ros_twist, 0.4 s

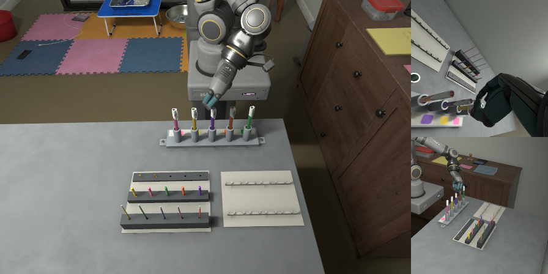R 383 -24 149, -7 -33 -94, 87 -48 11, 0, tips 14 31 90, 16 44 92, 6 36 60. Base. Camera 839 -30 602, -62 -1 -79, 0 100 -2

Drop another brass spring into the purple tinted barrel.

twist: {linear: {x: -0.001, y: -0.001, z: -0.016}, angular: {x: 0.00, y: 0.00, z: 0.00}}
gripper: {position: 0.000}
thumb: {thumb_x: 0.000, thumb_y: 0.000, thumb_z: 0.000}
index: {index_x: 0.000, index_y: 0.000, index_z: 0.000}
middle: {middle_x: 0.000, middle_y: 0.000, middle_z: 0.000}
cmd_vel: {linear: {x: 0.000, y: 0.000}, angular: {z: 0.000}}
